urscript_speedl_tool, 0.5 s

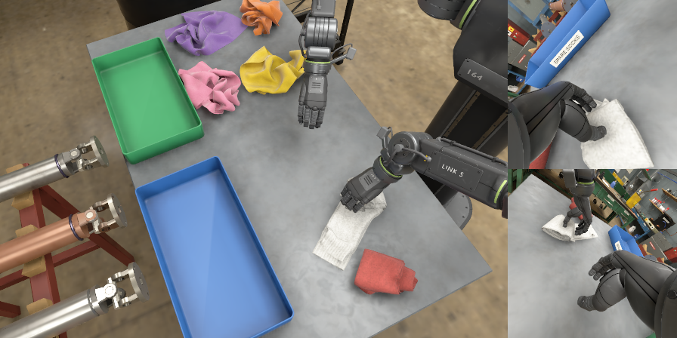R 133 757 564, 0 100 0, -12 0 -99, 40, tips 13 13 104, 17 66 105, 4 66 106, -10 66 102, -23 68 92. L 228 826 374, 13 99 6, 91 -14 39, 36, tips 13 -15 104, 17 -63 105, 4 -64 105, -10 -64 102, -23 -66 92. Base. Camera 1679, -3 88 48, 100 3 0

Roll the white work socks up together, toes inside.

speedl(in_tool([0.000, 0.000, 0.000, 0.00, 0.00, 0.00]), a=5) # right
rq_move(129) # right
set_thumb([0.000, 0.000, 0.000]) # right
set_index([0.000, 0.000, 0.000]) # right
set_middle([0.000, 0.000, 0.000]) # right
set_ring([0.000, 0.000, 0.000]) # right
set_little([0.000, 0.000, 0.000]) # right
speedl(in_tool([0.001, 0.002, 0.001, 0.01, 0.00, 0.00]), a=5) # left
rq_move(189) # left
set_thumb([0.000, -0.009, 0.000]) # left
set_index([0.000, 0.014, 0.000]) # left
set_middle([0.000, 0.011, 0.000]) # left
set_ring([0.000, 0.014, 0.000]) # left
set_little([0.000, 0.011, 0.000]) # left
set_base([0.000, 0.000, 0.000])
